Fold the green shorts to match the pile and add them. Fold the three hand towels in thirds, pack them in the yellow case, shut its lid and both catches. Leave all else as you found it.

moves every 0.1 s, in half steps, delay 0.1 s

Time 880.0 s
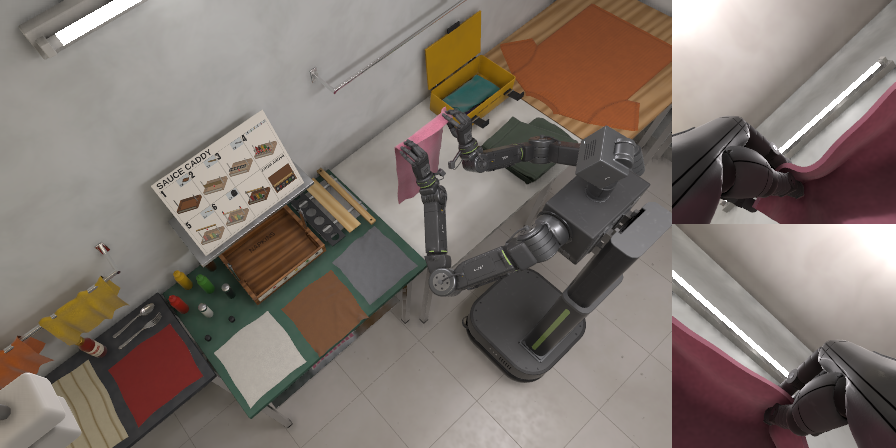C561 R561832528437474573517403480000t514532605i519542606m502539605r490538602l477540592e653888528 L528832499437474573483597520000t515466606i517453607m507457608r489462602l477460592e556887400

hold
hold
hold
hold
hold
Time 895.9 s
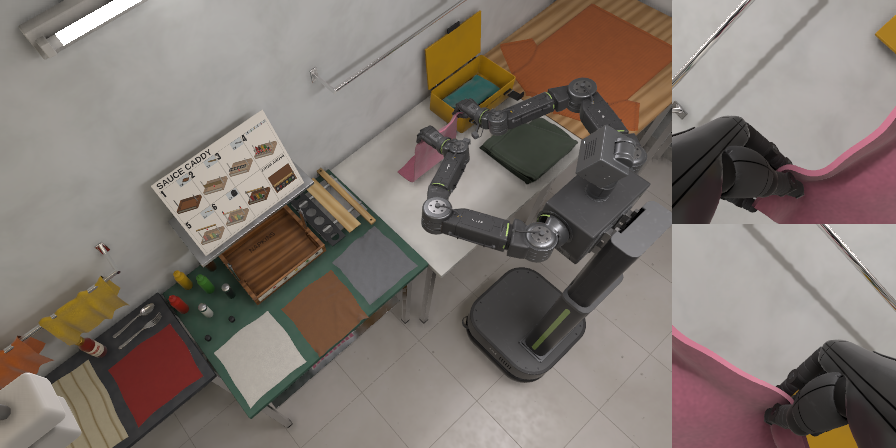C561 R581887573463582543447443563000t514533605i520542606m502538605r490538602l477540592e683852557 L548886545463582543554557438000t515465606i517453607m507456608r489462602l477460592e548852441

R533548461489500489500e510510502 L533548461488500491500e496510488
R533548461488500491500e506508500 L533548461488500491500
R533546461488500491500e506510500 L533546461488500491500
R533546461488500491500 L533546461488500491500
R533546461490500492500 L533546461489500489500
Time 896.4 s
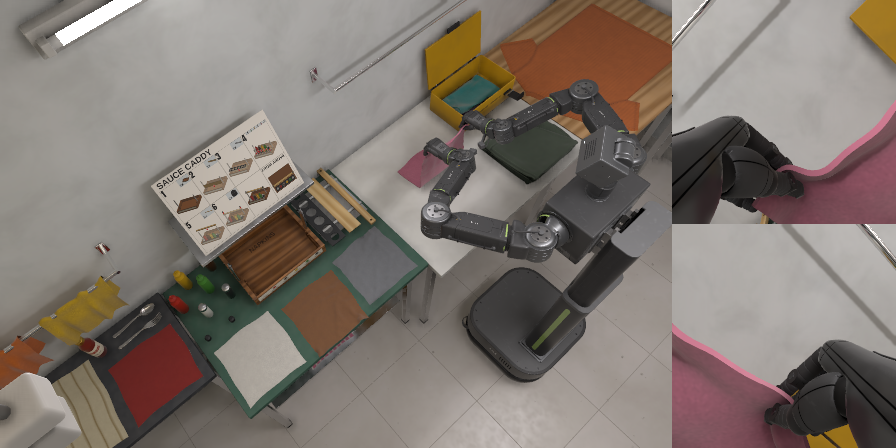C561 R588897565469588536443452567000t514533605i520542606m502538605r490538602l477540592e686855558 L554896537468588536557548433000t515465606i517453607m507456608r489462602l477460592e547855438

R533546459490500492500 L533546459490500492500
R533546461490500492500 L533546459490500492500
R533546461491500490500 L533546461490500492500
R533546461489500489500 L533546461488500491500e500514494
R533546461488500491500 L533546461488500491500e500512494
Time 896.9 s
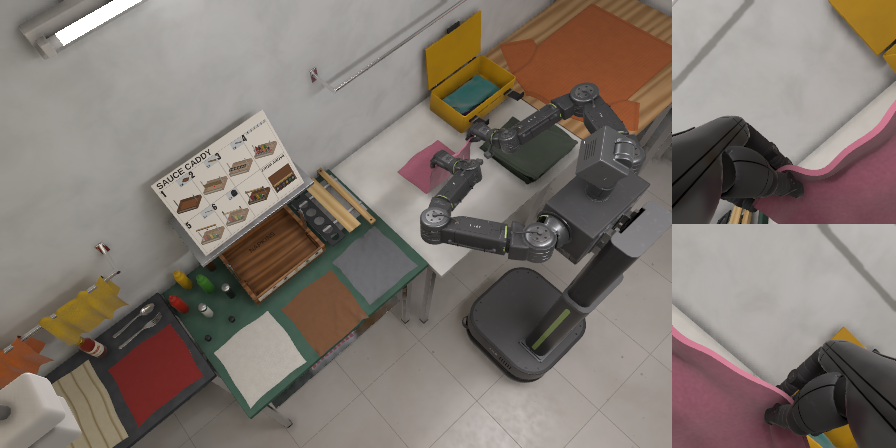C561 R594906558473591531441459569000t514533605i520542606m502538605r490538602l477540592e688858557 L561905530473591531559541431000t515465606i517453607m507456608r489462602l477460592e547858436

R533546461488500491500 L533546461488500491500e500514494
R534546462490500492500 L533546461490500492500e501520492
R533546459490500492500 L533546461490500492500e502520494
R533546461490500492500 L533546461490500492500
R533546461490500492500 L533546461490500492500
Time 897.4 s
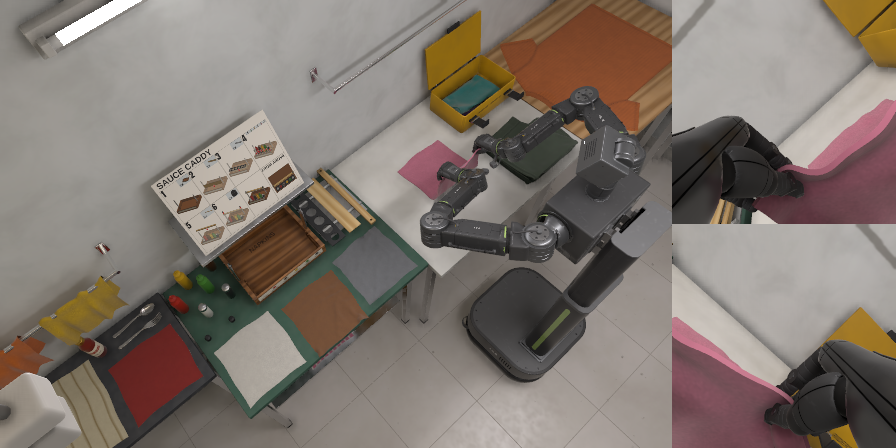C561 R601917549480595523438469572000t514533605i520542606m502538605r490538602l477540592e690863557 L568916521480595523562531428000t515465606i517453607m507456608r489462602l477460592e547862434

R532544463490500492500e501516496 L532544463490500492500
R524530473 L524530473
R513516484 L513516484495500496500
hold
hold
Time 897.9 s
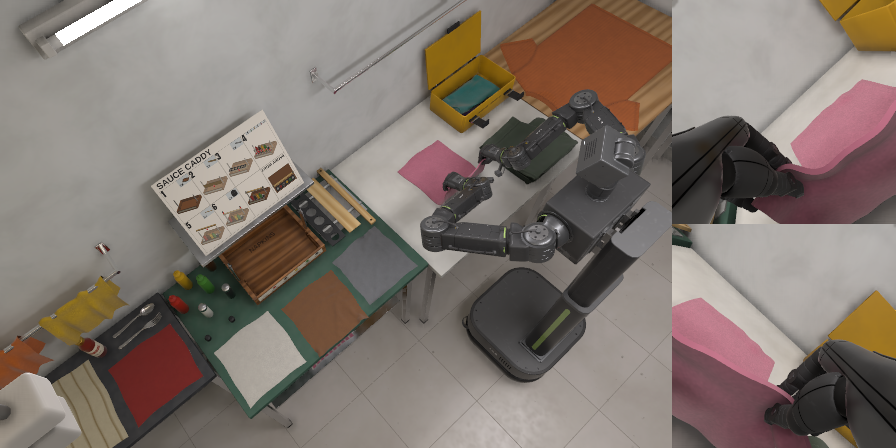C561 R606924544484597519437475574000t514533605i520542606m502538605r490538602l477540592e690865556 L573923515484597518563524426000t515465606i517453607m507456608r489462602l477460592e548866433

hold
hold
hold
R491500512497500497500 L491500512497500497500
R480504524494500493500 L480504524495500496500
R471506534490500492500 L471506536492500493500
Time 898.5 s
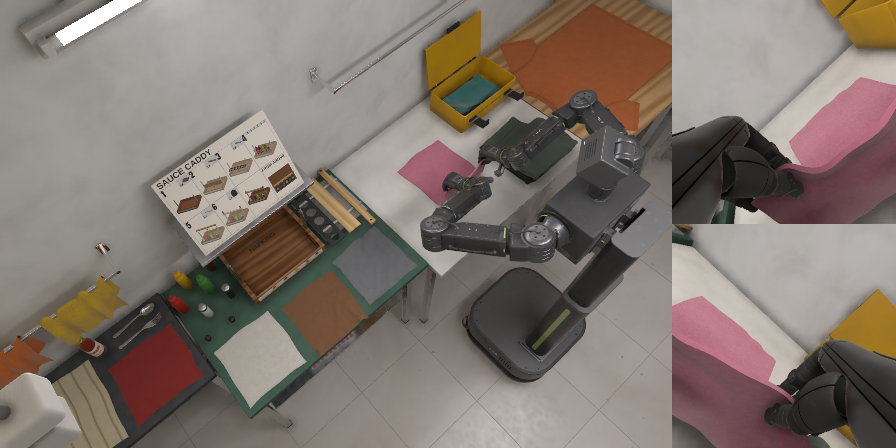C561 R605925545485597517437477574000t514533605i520542606m502538605r490538602l477540592e690865556 L572923517486598517563522426000t515465606i517453607m507456608r489462602l477460592e548865434

R468508537490500492500 L468508537492500493500e505488521
R471510536490500494500 L471510536492500493500
R474514533491500494500 L474514533492500493500
R476516529492500493500 L475518531492500493500
R476518529492500493500 L473518530490500492500
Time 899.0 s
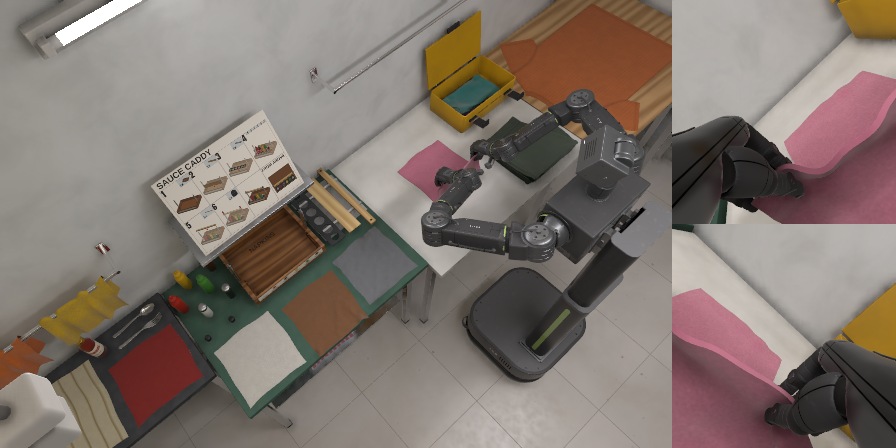C561 R599928552491599510436486575000t514533605i520542606m502538605r490538602l477540592e686864556 L565926524491599511564514425000t515465606i517453607m507456608r489462602l477460592e549864438

R476518529492500493500 L473520530490500492500
R476518529491500494500 L475520531492500493500
R476518529492500493500e468496494 L475520531492500493500
R476520529490500492500 L476520529492500493500
R479522526490500492500 L476522527490500492500
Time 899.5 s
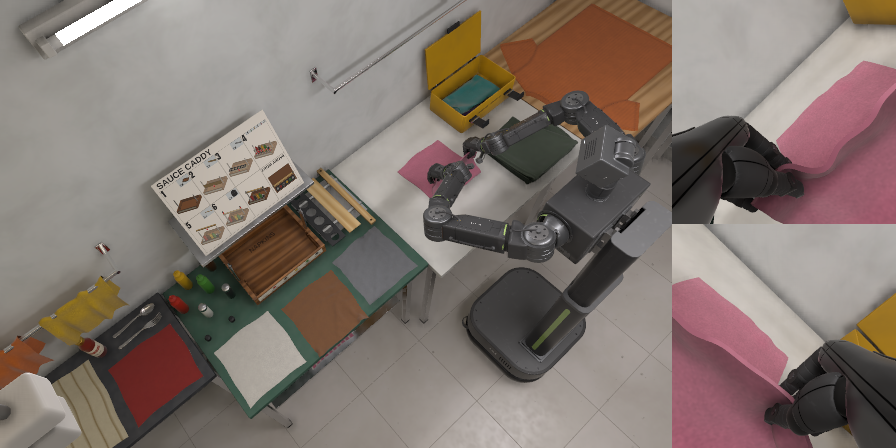C561 R593932559497600504435495576000t514533605i520542606m502538605r490538602l477540592e680864555 L560931531497600504565505424000t515465606i517453607m507456608r489462602l477460592e551865443

R480524522490500492500 L480526524490500492500
R484526519490500492500 L483528521490500492500e517504533
R484528519488500491500 L486530520490500492500
R486528520488500491500 L484530519488500491500
R484528517488500491500 L484530519488500491500
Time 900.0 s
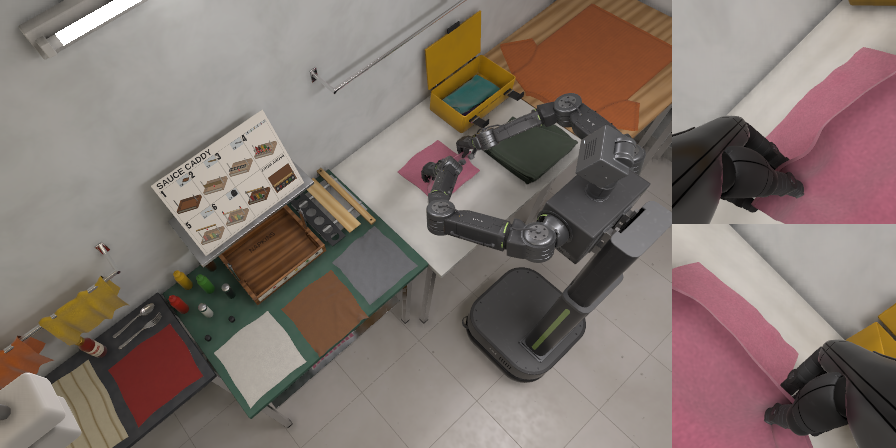C561 R589938563504600496435506576000t514533605i520542606m502538605r490538602l477540592e674866552 L556937536503600496565495424000t515465606i517453607m507456608r489462602l477460592e554866449

R484528517490500492500 L484530519488500491500
R484528517490500492500 L484530517490500492500
R488528515490500492500 L486530514490500492500
R491528512488500491500 L489528511490500492500
R493526508488500491500 L492528510490500492500
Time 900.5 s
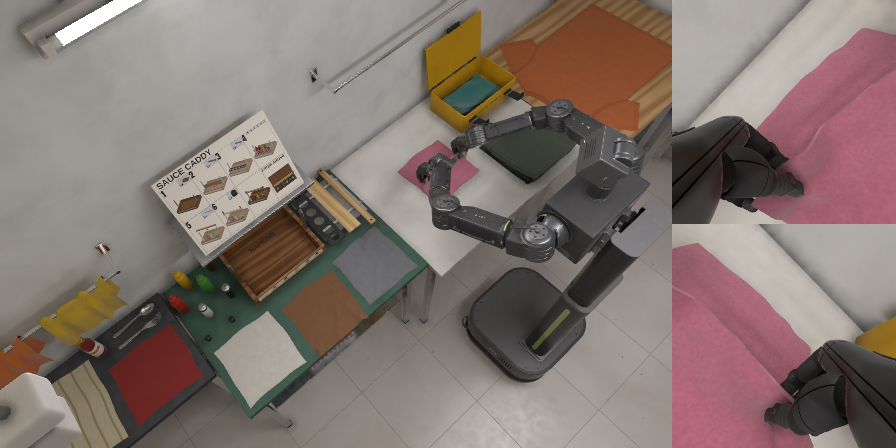C561 R586945567510599488436516575000t514533605i520542606m502538605r490538602l477540592e668869549 L553944539510599488564484425000t515465606i517453607m507456608r489462602l477460592e559869456

R494526509490500492500 L494528509490500492500
R494526509490502492500 L494528509490500492500
R495524507492500493500 L495526507490500492500
R497518503494500493500 L497518503
hold
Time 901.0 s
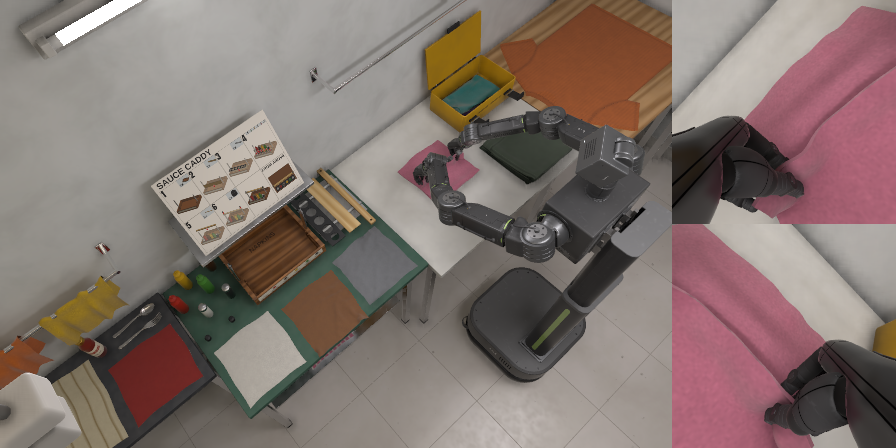C561 R585950568516597481437525573000t514533605i520542606m502538605r490538602l477540592e662873544 L551950541517597481563475426000t515465606i517453607m507456608r489462602l477460592e566873462

L501502496498500499500
hold
hold
L503498499
hold
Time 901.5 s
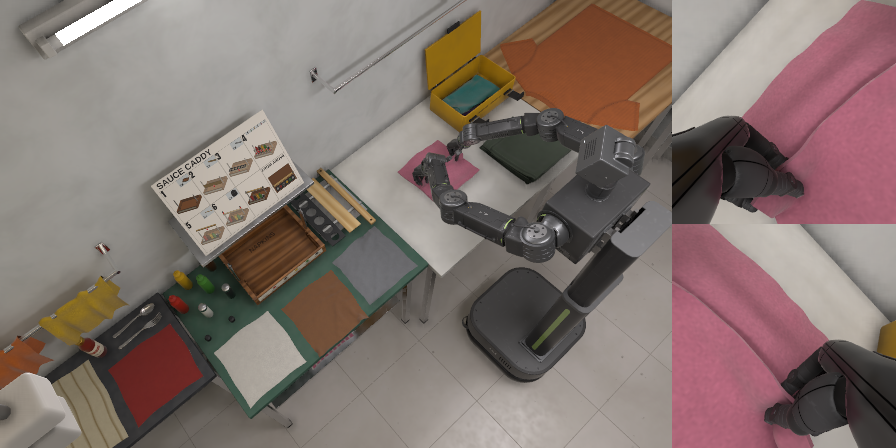C561 R585951568517597480437526573000t514533605i520542606m502538605r490538602l477540592e661873543 L551950541517596480562474426000t515465606i517453607m507456608r489462602l477460592e566873462

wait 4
L501498496
hold
hold
hold
Rt501521491i497489495m501498498r499502501l499502500 Lt500476491i499513495m497509495r500497500l499498501
R503498499t500505497i498504500m501508500r499513502l498511502 Lt498494497i500500498m496498497r499490501l498489502
Rt499487499i500517500m501520501r499521502l498521501 Lt498515500i500487500m497484498r499479501l498480501
Rt499480500i499520500m500521501r499522499l501524499 Lt498520499i501481499m499481498r500478501l501476499
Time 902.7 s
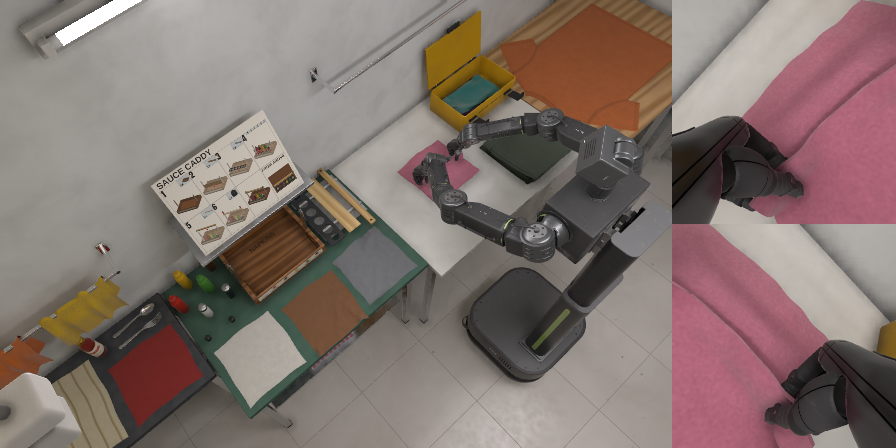C561 R585951568517597480437526573000t513533605i519544606m502540605r489542603l475543592e661873543 L551950541517596480563474427000t514465606i517452607m505455608r489459602l475457593e566873462

R501498498t499478500i499519498m501521500r501513499 Lt499524498i500484499m500485498r501486499
Rt500489500i499510499m501511500r501508498l502508499 Lt499513499i500492499m500491499r501491499l502492499
Ri500503500r501504499l501503500 Lt500505499i500499499l501497499
hold
Ri500499500
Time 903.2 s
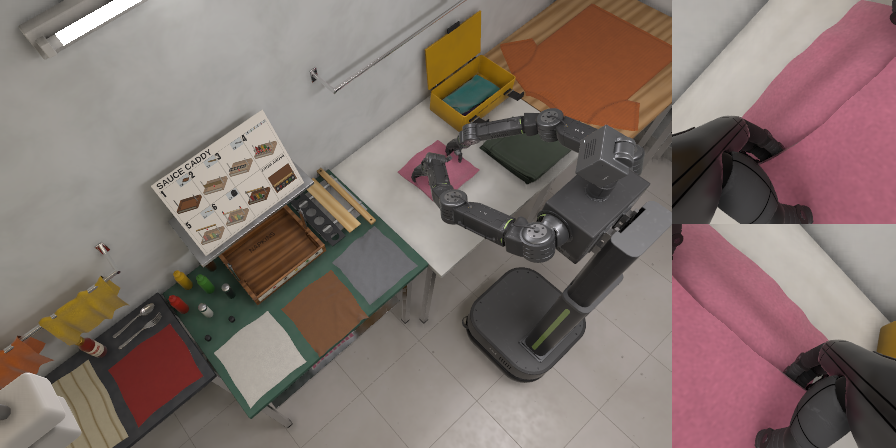C561 R585951569517597480437526573041t513513604i518566605m504566606r489564602l476567592e661873543 L551950541517596480563474427040t512487604i518434605m503435605r489435602l477433592e566873462

Rr500501500
hold
L501496498
R503498499
R500498500 L500496500
hold
R500496500 L500498500
hold
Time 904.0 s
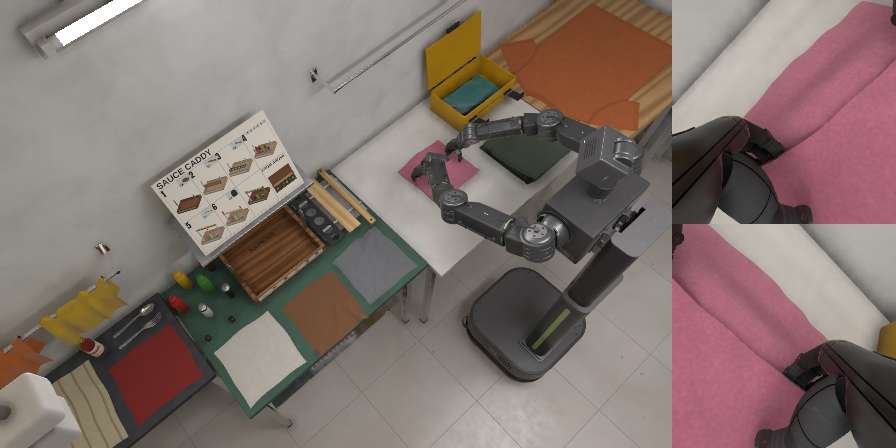C561 R584951569517597480437526573040t513513605i518565605m504566606r489566602l477567592e660873543 L551950541517596480563474427039t513487604i518435605m503434605r489435602l477433591e567873462

R500496500 L500498500
R500498500
hold
L501498498
R501498498 L500498500
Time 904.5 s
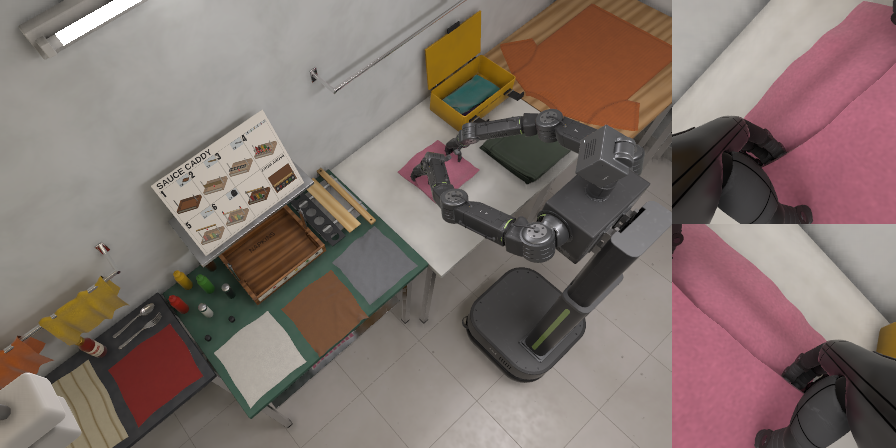C561 R584950569517597480437526573040t513513605i518565605m504566606r489566602l477567592e660873543 L551950542517596480563474427039t513487604i518435605m503434605r489435602l477433591e567873463

R500498500
hold
hold
hold
R499490502503500503500 L499490502505500504500
R498484506506500507500 L496484505509500506500
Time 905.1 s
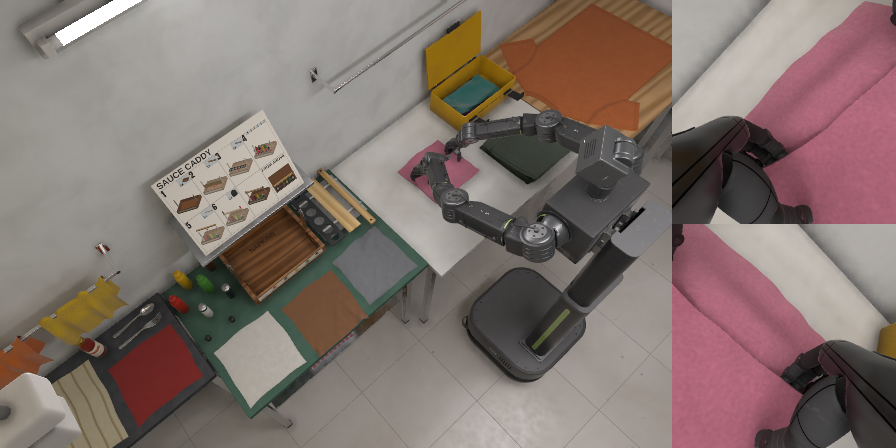C561 R584950570517597480437526573040t513513605i518565605m504566606r489566602l477568592e659873542 L550950542517596480563474427039t513487604i518435605m503434605r489435602l477433591e567873463

R494478509510500508500 L493478508510500508500
R493478508512500509500 L493478508512500509500
R493478508512500509500 L493476508512500509500
R495476507511500511500e506484511 L495476507512500509500
R503472499510500508500 L501472496510500508500e481480488
